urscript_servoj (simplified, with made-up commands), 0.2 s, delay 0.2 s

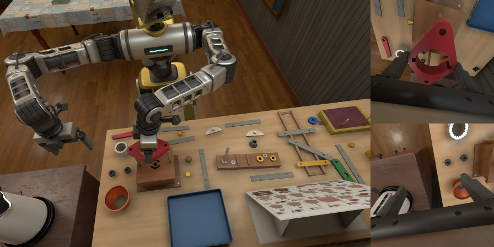R joints 113 62 -103 94 -79 97 -149, 452 -347 223, 0 0 -100, 0 100 0, 110. L joints 101 0 -88 60 -75 87 149, 497 -82 231, -1 -21 -98, 100 -3 0, 87. Torso joints 384. Base. Camera 838 21 827, -57 5 -82, 15 99 -4
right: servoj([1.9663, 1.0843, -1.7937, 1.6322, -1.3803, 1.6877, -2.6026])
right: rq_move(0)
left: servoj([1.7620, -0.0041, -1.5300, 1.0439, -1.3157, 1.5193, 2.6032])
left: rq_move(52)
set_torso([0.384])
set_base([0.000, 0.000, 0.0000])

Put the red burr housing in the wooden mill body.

right: servoj([1.9666, 1.0853, -1.7936, 1.6339, -1.3805, 1.6876, -2.6020])
left: servoj([1.7519, 0.0047, -1.5355, 1.0631, -1.3219, 1.5067, 2.6101])
left: rq_move(76)
set_base([0.000, 0.000, 0.0003])
